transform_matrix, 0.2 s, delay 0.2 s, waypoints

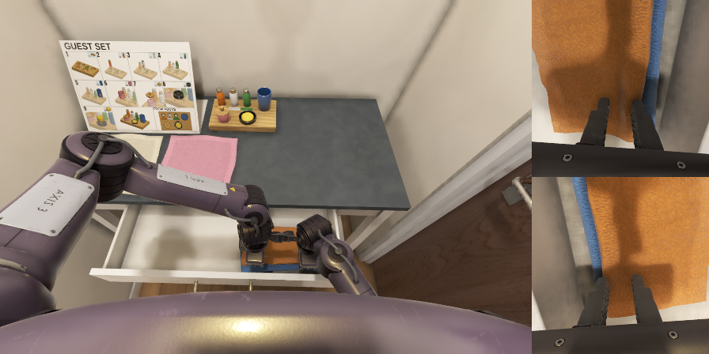R 320 -114 730, 0 -1 -100, 100 -2 0, 24. L 327 27 731, 0 0 -100, -100 3 0, 23. Base. Head 0 57. Camera 124 0 1487, 54 0 -84, 0 -100 0
right matrix: 0.024 1.000 -0.005 0.320 1.000 -0.024 -0.008 -0.114 -0.008 -0.004 -1.000 0.730; gripper: 0.024
left matrix: -0.026 -1.000 0.000 0.327 -1.000 0.026 0.001 0.027 -0.001 0.000 -1.000 0.731; gripper: 0.023
base: 0.000 0.000 0.000
head: 0.002 1.001

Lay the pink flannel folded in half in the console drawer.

right matrix: 0.023 1.000 -0.004 0.297 1.000 -0.024 -0.009 -0.113 -0.009 -0.004 -1.000 0.737
left matrix: -0.027 -1.000 0.002 0.304 -1.000 0.027 0.004 0.026 -0.004 -0.002 -1.000 0.739
head: 0.014 0.998
